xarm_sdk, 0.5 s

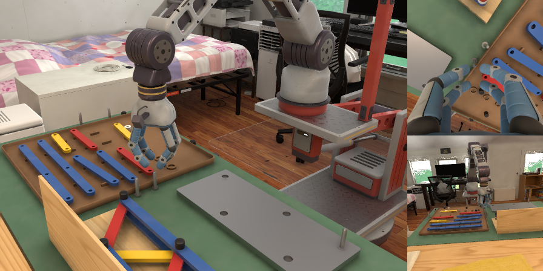R 951 93 71, 0 0 -100, 60 -80 0, 17, tips 18 -16 146, 18 17 146, -18 17 146, -18 -16 146. Base. Camera 1381 802 508, -57 -71 -42, -78 62 1
arm.set_servo_cartesian([951.4, 92.9, 71.3, -179.9, 0.0, 36.7])
arm.set_gripper_position(113)
arm.move_thumb(18.4, -16.3, 146.0)
arm.move_index(18.4, 16.5, 146.4)
arm.move_middle(-18.4, 16.7, 146.3)
arm.move_ring(-18.4, -16.0, 146.1)
base.move(0.0, 0.0, 0.0)

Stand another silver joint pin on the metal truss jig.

arm.set_servo_cartesian([948.7, 95.0, 47.1, -179.9, 0.0, 36.7])
arm.set_gripper_position(116)
arm.move_thumb(18.4, -16.4, 146.0)
arm.move_index(18.4, 16.6, 146.4)
arm.move_middle(-18.4, 16.0, 146.2)
arm.move_ring(-18.4, -15.6, 146.2)
